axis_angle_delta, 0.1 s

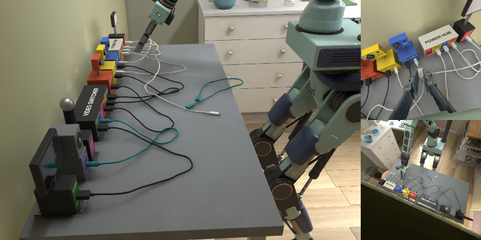R 632 -156 899, 55 -9 -83, -16 -99 0, 15. Base. Camera 516 1093 1313, -2 -86 -51, -100 3 -2

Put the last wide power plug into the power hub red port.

position: 1.1 -4.3 -0.4; rotation: 0.10 -0.08 0.99 5.5; gripper: 0.0
base: 0.0 0.0 0.0
